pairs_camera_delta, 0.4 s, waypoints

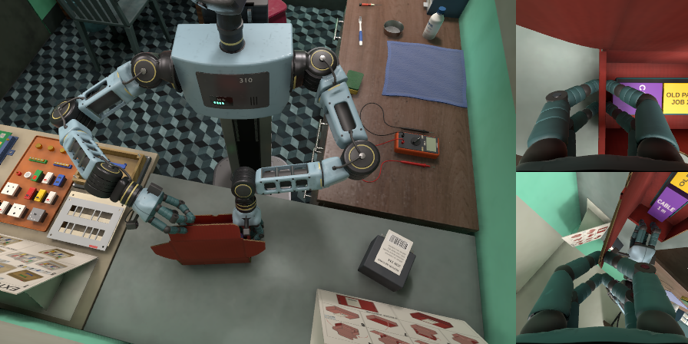R -181 129 812, 84 50 21, -1 -38 92, 0, tips 19 -4 130, 19 8 130, -19 4 130, -19 -5 130. L -29 203 999, 4 79 61, -100 4 1, 3, tips 18 10 129, 19 -9 129, -19 -9 129, -19 10 129. Base. Camera 1834, -3 -47 -88

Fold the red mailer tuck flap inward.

R: position x=-1 y=+0 z=+23 rotation rx=-19.5 ry=+0.5 rz=+0.4 thumb thumb_x=-1 thumb_y=+28 thumb_z=-19 index index_x=+0 index_y=-38 index_z=-29 middle middle_x=+0 middle_y=-39 middle_z=-34 ring ring_x=+0 ring_y=+37 ring_z=-32 | L: position x=+0 y=+0 z=-1 rotation rx=+0.0 ry=+0.1 rz=+0.0 grip=-3 thumb thumb_x=+0 thumb_y=-20 thumb_z=-11 index index_x=+0 index_y=+32 index_z=-22 middle middle_x=+0 middle_y=+34 middle_z=-23 ring ring_x=+0 ring_y=-35 ring_z=-25
